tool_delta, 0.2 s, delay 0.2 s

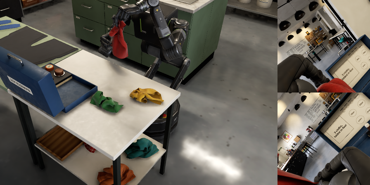R -143 794 1487, 41 4 -91, -91 0 -41, 0, tips 16 42 125, 24 48 125, 6 48 126, -10 40 61, -21 40 55. L -94 627 1408, -50 82 -28, 72 57 40, 0, tips 14 -35 125, 24 -49 125, 7 -51 126, -10 -43 56, -22 -42 51. Base. Camera 1044, 2 61 79, 100 -3 0

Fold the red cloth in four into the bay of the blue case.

R500500500t506542474i493480490m497479485r500501496l500501497 L500500500500500500500t506458477i492521489m496522486r500500500l500500500 B500500500
